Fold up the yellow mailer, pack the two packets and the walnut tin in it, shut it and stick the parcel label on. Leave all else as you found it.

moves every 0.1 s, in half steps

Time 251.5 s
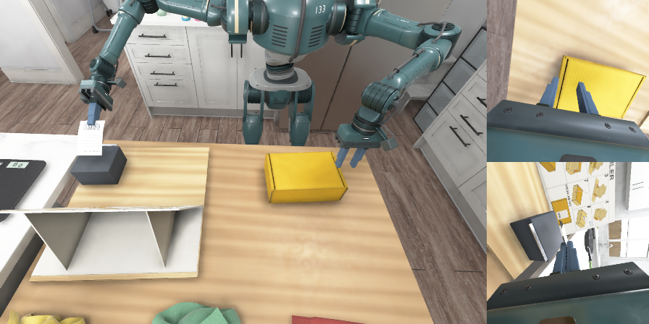C551 R375620388503534406501406466000e409562493 L571631358494599486400493494035e629566416

R537496482e501486496 L502500500
R577494461 L504500501
R593498452
R591502450
R584504455
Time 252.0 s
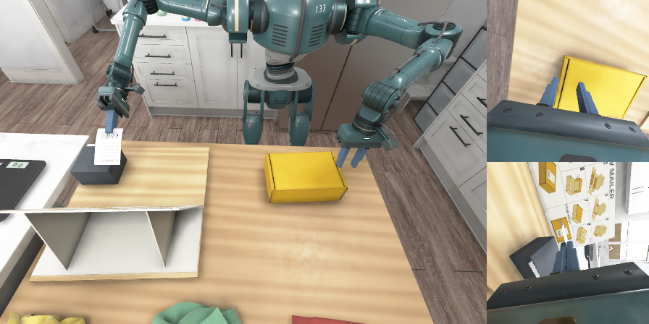C551 R395620377503534406501406466000e409562492 L572631358494599486400493494035e630566417

R578502458
R563500467498500502500
R543502479
R530500485500498500500
R524500488
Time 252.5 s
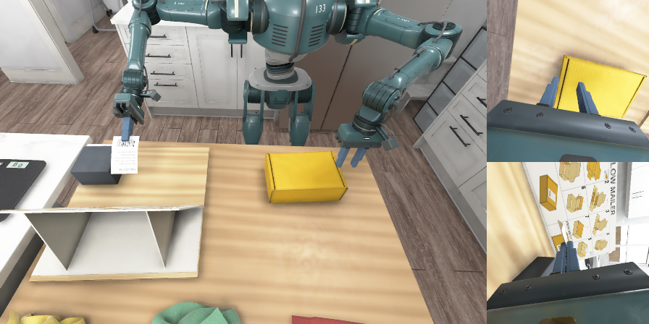C551 R408620371504534406501406466000e408571491 L572631358494599486400493494035e630566417

R522500488
R522500488e501480480 Le502502500
R523502490e499464472 Le500498500
R524508488
R532512484
